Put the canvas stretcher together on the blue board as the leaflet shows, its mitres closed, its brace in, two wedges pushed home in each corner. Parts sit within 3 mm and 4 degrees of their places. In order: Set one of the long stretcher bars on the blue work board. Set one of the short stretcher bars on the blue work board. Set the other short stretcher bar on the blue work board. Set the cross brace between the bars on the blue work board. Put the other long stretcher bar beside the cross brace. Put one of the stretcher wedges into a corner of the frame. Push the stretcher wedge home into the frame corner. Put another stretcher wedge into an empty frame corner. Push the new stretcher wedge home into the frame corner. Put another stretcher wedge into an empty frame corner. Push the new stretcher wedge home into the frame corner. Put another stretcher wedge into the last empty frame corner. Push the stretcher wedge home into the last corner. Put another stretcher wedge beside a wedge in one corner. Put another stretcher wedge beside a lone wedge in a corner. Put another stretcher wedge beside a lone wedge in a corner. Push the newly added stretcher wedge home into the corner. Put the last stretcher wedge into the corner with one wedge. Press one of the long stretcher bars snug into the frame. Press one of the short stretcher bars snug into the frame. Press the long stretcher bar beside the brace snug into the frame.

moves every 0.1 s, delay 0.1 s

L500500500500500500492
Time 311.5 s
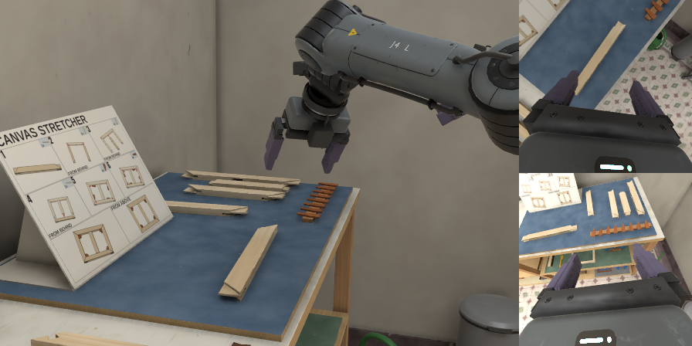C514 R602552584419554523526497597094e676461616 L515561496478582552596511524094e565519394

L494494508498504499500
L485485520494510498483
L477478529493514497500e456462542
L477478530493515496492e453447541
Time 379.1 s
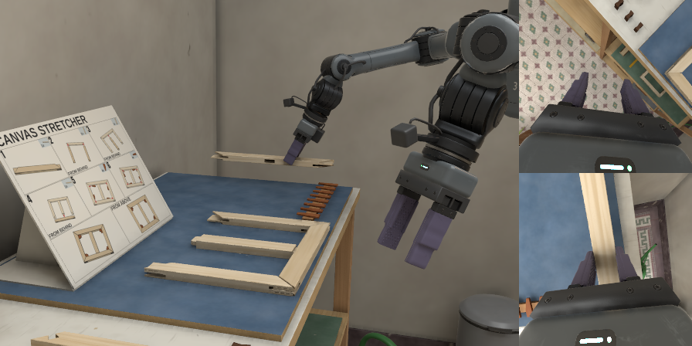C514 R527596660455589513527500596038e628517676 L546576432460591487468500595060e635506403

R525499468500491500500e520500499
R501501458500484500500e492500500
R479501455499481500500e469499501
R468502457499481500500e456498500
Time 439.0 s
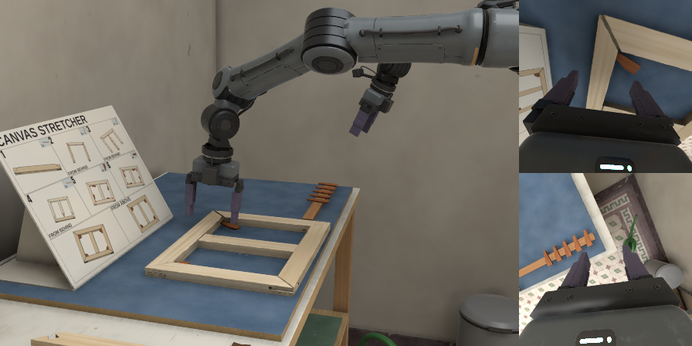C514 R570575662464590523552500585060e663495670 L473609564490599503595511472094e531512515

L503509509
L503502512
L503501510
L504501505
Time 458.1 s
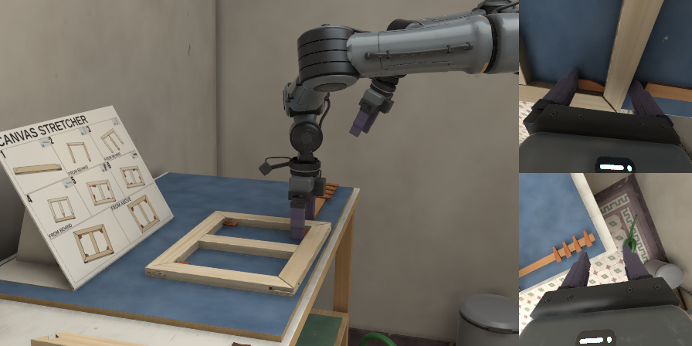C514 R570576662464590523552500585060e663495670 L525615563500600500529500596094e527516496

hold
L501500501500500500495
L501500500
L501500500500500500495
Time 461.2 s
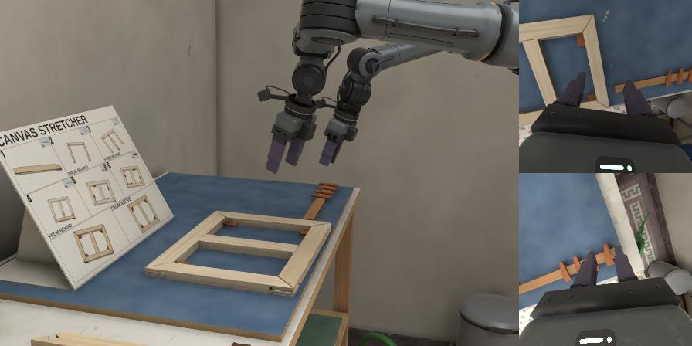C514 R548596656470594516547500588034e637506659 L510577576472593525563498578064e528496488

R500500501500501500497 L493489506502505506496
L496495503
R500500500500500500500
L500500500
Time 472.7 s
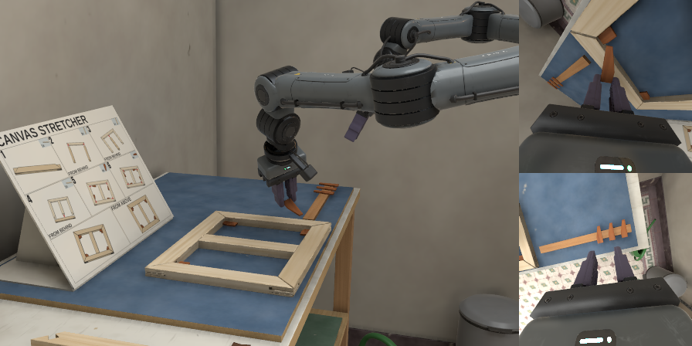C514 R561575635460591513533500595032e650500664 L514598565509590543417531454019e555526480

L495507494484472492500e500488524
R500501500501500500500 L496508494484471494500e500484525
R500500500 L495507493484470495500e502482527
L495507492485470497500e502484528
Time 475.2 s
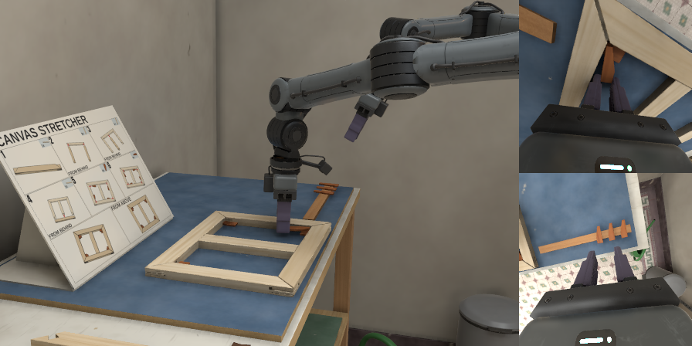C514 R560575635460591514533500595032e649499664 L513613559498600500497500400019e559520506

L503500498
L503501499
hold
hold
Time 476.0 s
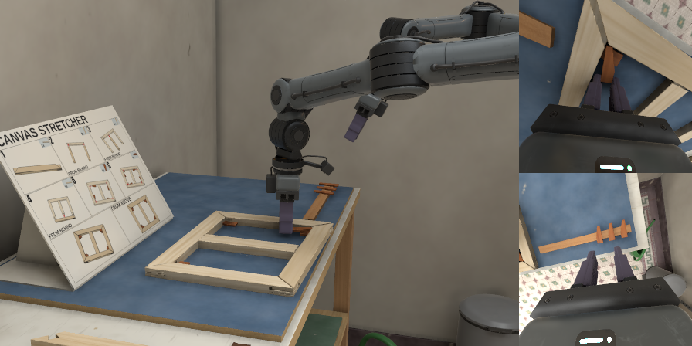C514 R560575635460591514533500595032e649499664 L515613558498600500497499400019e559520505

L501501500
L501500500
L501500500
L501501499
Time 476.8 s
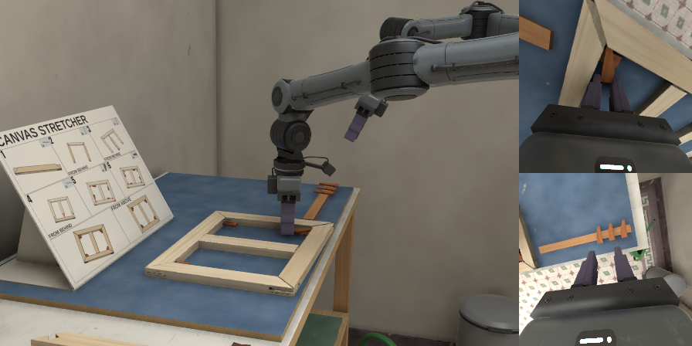C514 R560575635460591514533500595032e649499664 L516613558499600500497500400019e559521504

L502500499
L502500499
L502500500
hold
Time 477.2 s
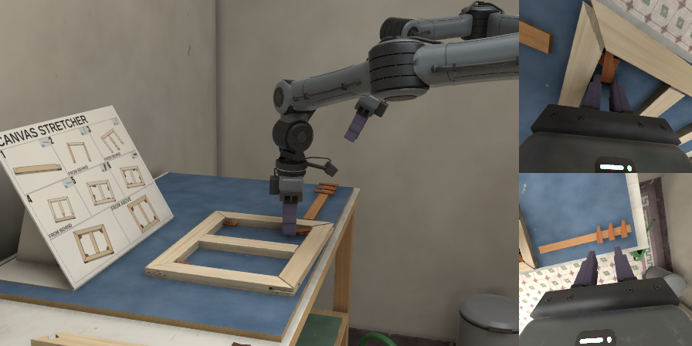C514 R560575635460591514533500595032e649499664 L517614558499600500497499400019e558521502

hold
hold
L500500500500500500510
L500500500500500500505
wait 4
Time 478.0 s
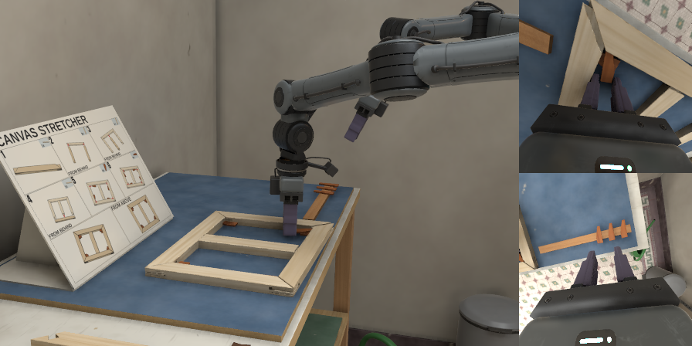C514 R560575635460591514533500595032e649499664 L517614558499600500497499400024e558521502

L497497500
L492492499
L492486496500503500500
L497482493500510500500
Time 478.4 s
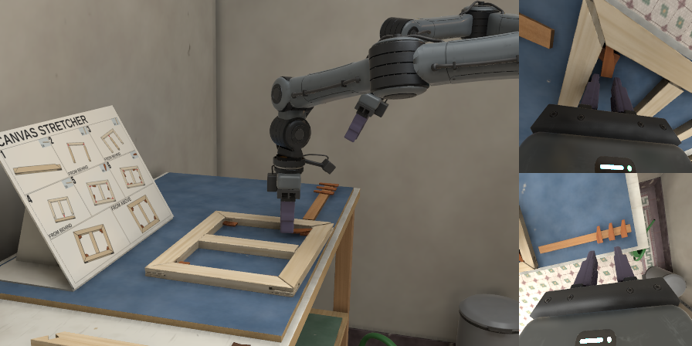C514 R560575635460591514533500595032e649499664 L515611558499600500497500400024e558520503

L504485491500520500540e493482483
L509494492500530500540e493479485
L511500493499537500540e496481489
L511501492499539499540
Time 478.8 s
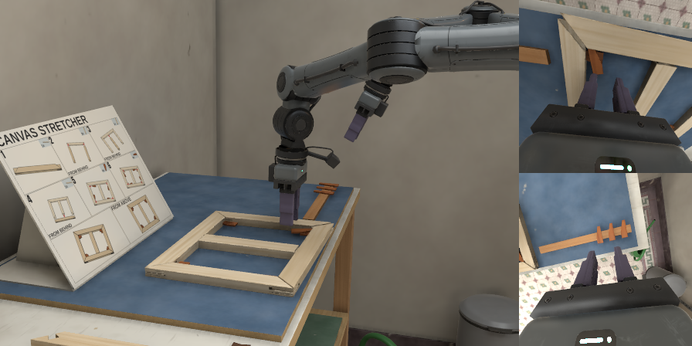C514 R560575635460591514533500595032e649499664 L517607554498600500455499411045e556511496

L511500492500539499540
L511500492500538499534
L511500493500538500500
L511501493500539500500
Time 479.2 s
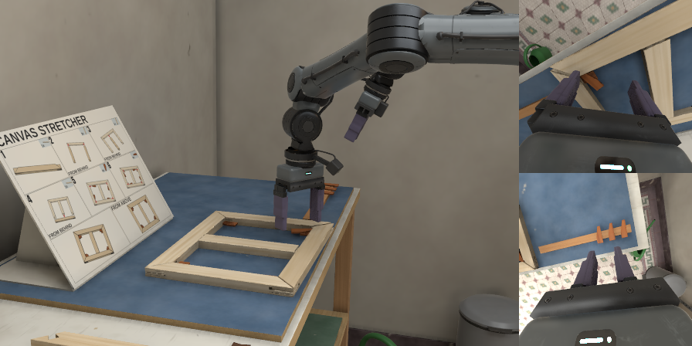C514 R560575635460591514533500595032e649499664 L522607551499600500416499445094e555508492

L511500494500539500500
L511500493499539499500
L510503494499536499500
L509508495500531500500
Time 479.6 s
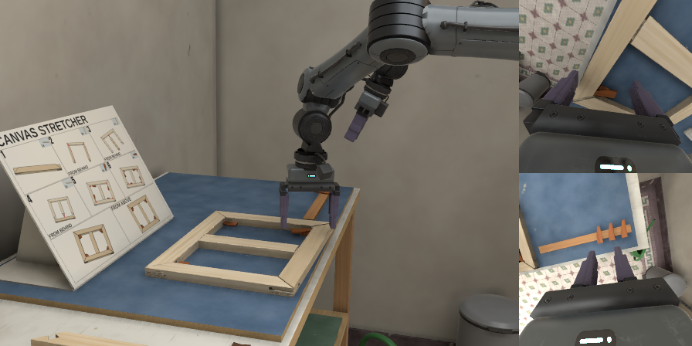C514 R560575635460591514533500595032e649499664 L527607548500600500400500502094e554504488

L507513496500522500500
L503516498500510500500
L501515504
L503508510
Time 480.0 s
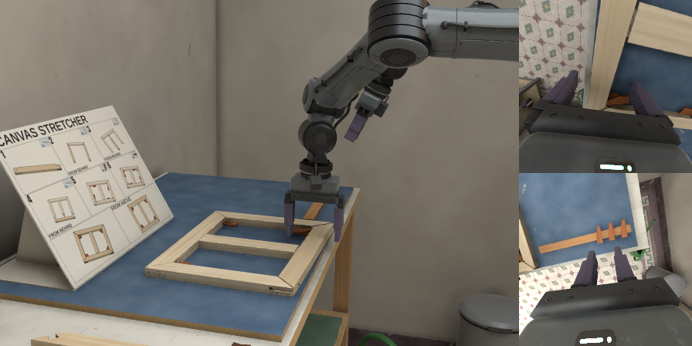C514 R560575635460591514533500595032e649499664 L529613547500600500404500528094e554504488

L504502512e502501511
L503500510e501498509
L499500506
L495500502
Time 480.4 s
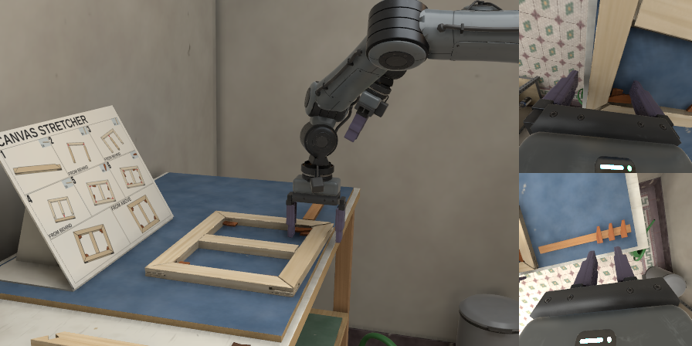C514 R560575635460591514533500595032e649499664 L530614551500600500404499528094e555506493

L492500500
L490500501
L493500504
L499500508
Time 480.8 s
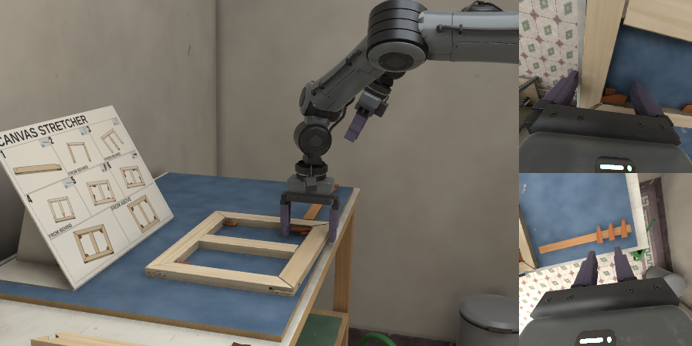C514 R560575635460591514533500595032e649499664 L526614552500600500404500528094e555506494

L503500510
L503500510
L502500507
L501500503
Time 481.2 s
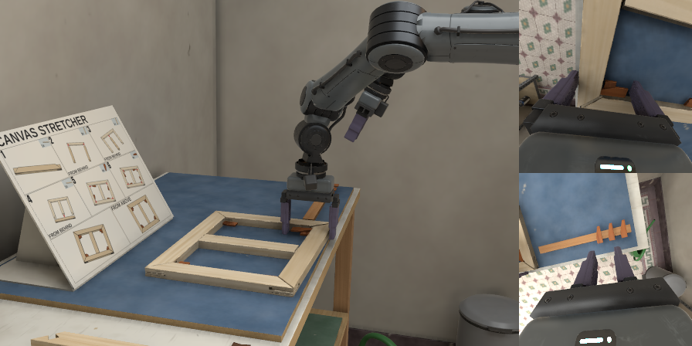C514 R560575635460591514533500595032e649499664 L527614556500600500404500528094e556507497

L500500501
L500500500
hold
L500500500
hold
L500500500500500500495
L501500500500501499500
L501500501
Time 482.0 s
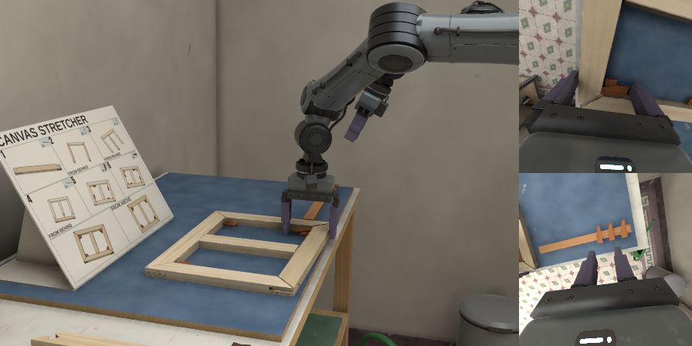C514 R560575635460591514533500595032e649499664 L528614556499600500404499528094e556507498

L501500502
L501500502
L501500501500500500495
hold
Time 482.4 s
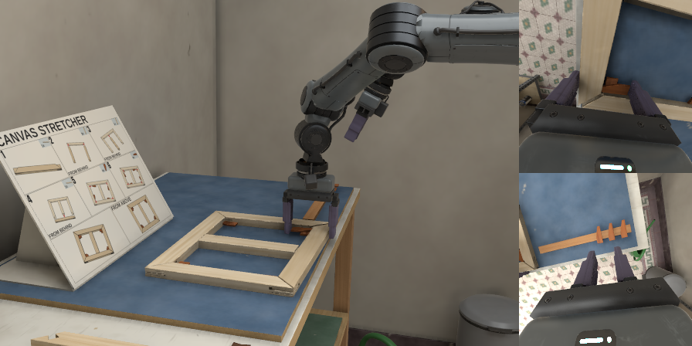C514 R560575635460591514533500595032e649499664 L528614557500600500404500529089e556507499

L500500500500500500495
hold
L500500500500500500495
hold
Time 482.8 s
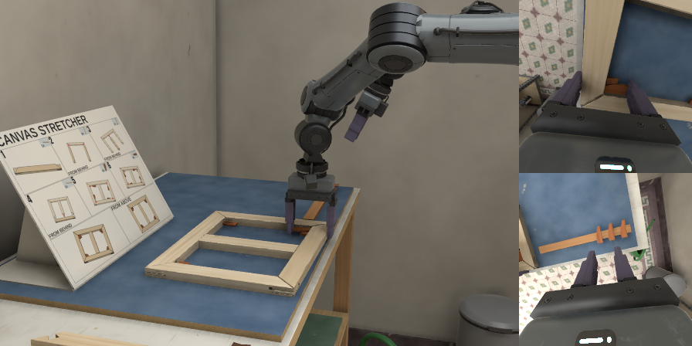C514 R560575635460591514533500595032e649499664 L528614557500600500404500529074e556507499

L500500500500500500497
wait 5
L499500500500500500508
hold
hold
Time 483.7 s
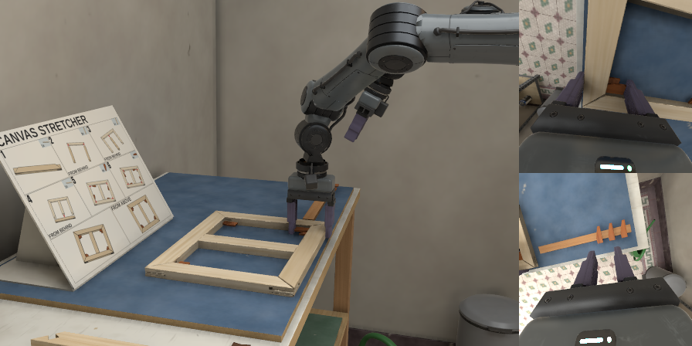C514 R561575635460591514533500595032e649499664 L528614557501600500404500529071e556507499

hold
hold
hold
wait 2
R488515500499499498500 L500485500
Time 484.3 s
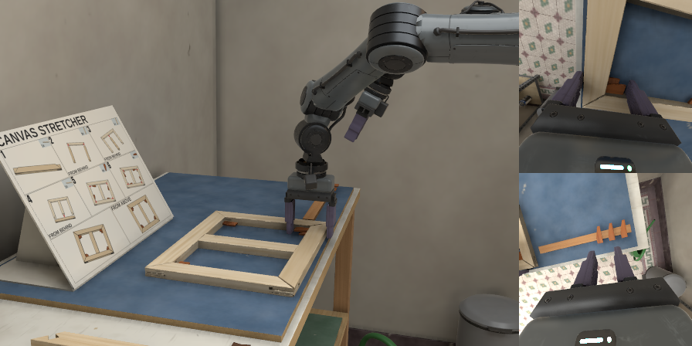C514 R560575635460591514533500595032e649499664 L528614557500600500404500529079e556508499

R477530499498498496500 L500470500500502501500
R472535498498497496500 L497464496501509503500
R474533498499497497500 L496466493501517504496e500469486
R478528499499498497500 L496471492501524505500
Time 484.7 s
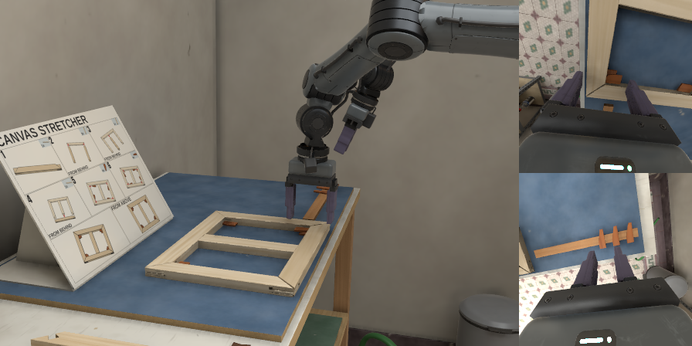C514 R551587635465593511530500596032e638506658 L527602556497600501408497538079e556497494

R482522499 L495477491502528506495
R488515500500499499500 L494482490501530507500
R493510499500499499500 L494484490501530508495
R497504500 L494486490500530508496e500490478
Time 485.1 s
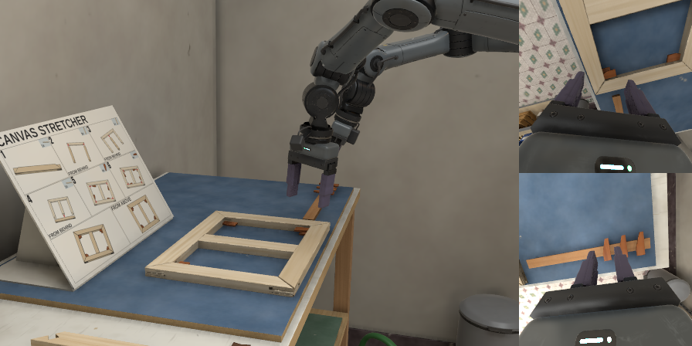C514 R544596635467594509528500596032e633509653 L525592552489599506433488573072e556487485

L494486490499530509495
R500500500 L494486490498530509500e501493478
L494486490497530510500e502494477
L494486490497529510500
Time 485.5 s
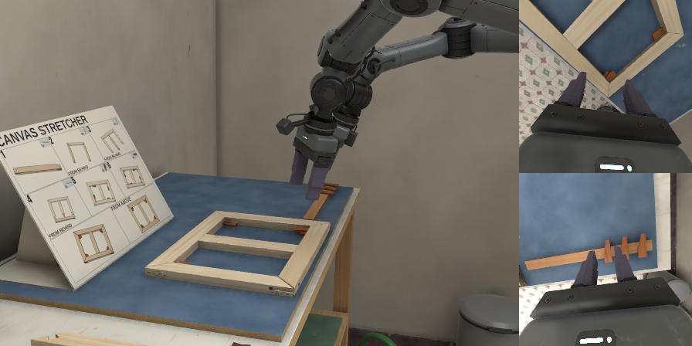C514 R544596635467594509528500596032e632510653 L522586547479597511475483595067e557484475

L494485490496529510495e503493479
L494485490495529511500e502499475
L494486490495528511500e502501476
L495489491495525510500e502503478
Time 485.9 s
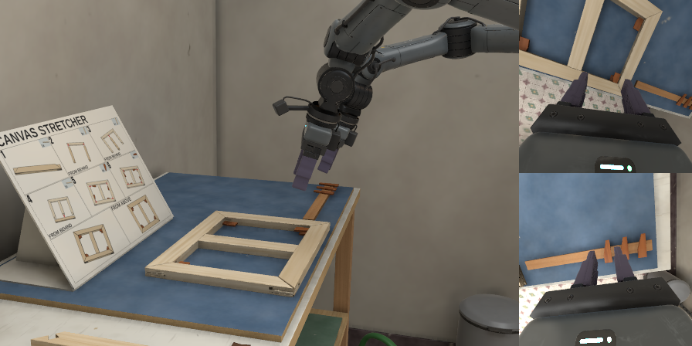C514 R543596635467594509528500596032e632510653 L520580544471594516515488598062e558482468

L496490493495520509500e502503483
L497493495496514506500
L498495498498508504497
L499498499499504502497
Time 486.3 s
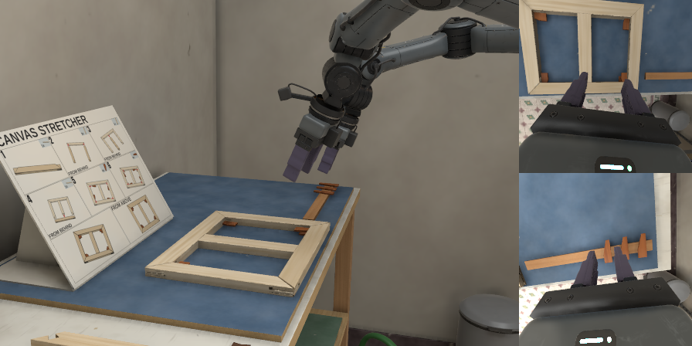C514 R544596635467594509528500596032e632510653 L518575540464591520547499588062e559483460

L499500499500501500497
L499500500500500500497
L500500500
hold
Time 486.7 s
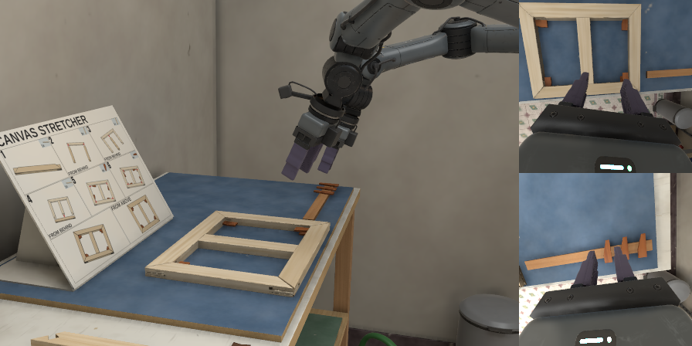C514 R544596635467594509528500596032e632510653 L518575540463591520549500587059e559483460

hold
hold
R500513500
R500526500
R500529499
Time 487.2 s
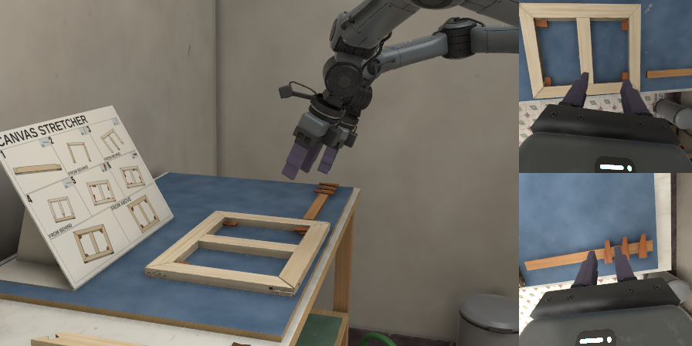C514 R544600635467594509528500596032e632513652 L518575540463591520549500587059e559483460

R500525500
R500520501
R500513500
R500506499
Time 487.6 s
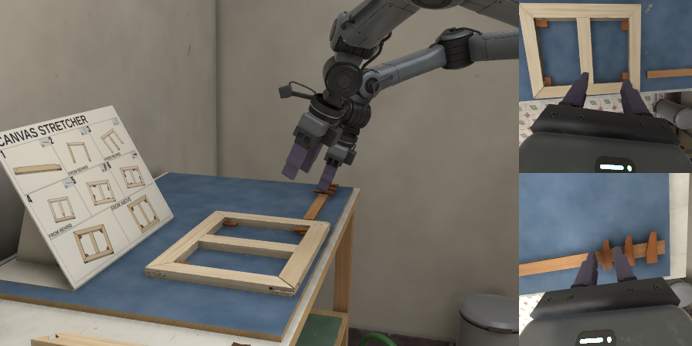C514 R544610635467594509528500596032e631517651 L518575540463591520549500587059e559483460

R500502500
hold
R500500501500500500493
hold
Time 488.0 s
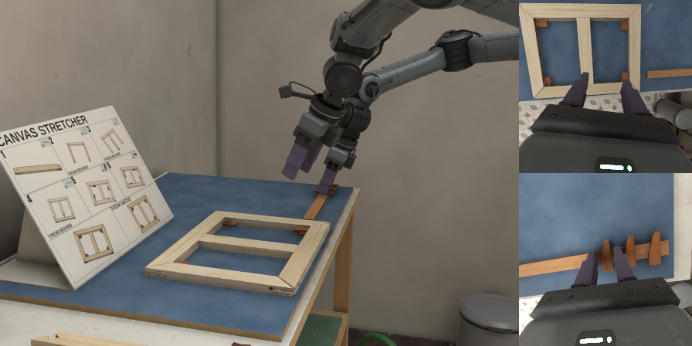C514 R544611635467594509528500596032e631518651 L518575540463591520549500587059e559483460

hold
hold
R500499500500500500493
hold
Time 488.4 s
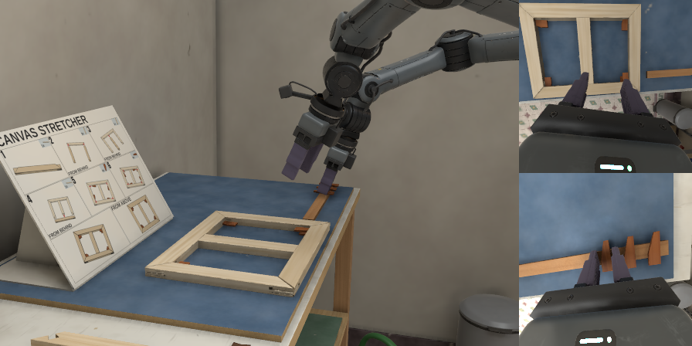C514 R544611635467594509528500596020e631518651 L518575540463591520549500587059e559483460

R500500500500500500493
hold
hold
hold
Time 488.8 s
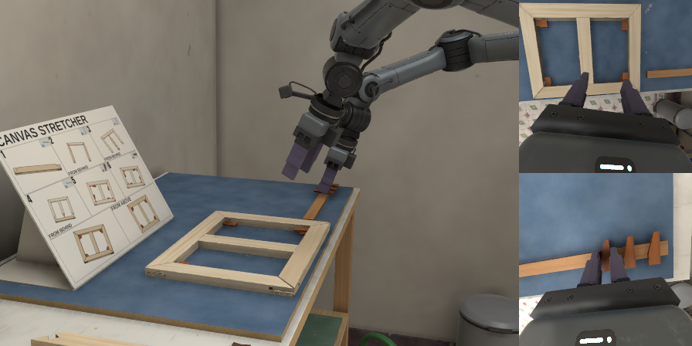C514 R544611635467594509528500596019e631518651 L518575540463591520549500587059e559483460

R500485499 L503503515513501492496
R499471499499500500500 L506506529526501485500
R496464495495500502500 L505506531529502482495
R494466489490500504500 L505504532530502482500
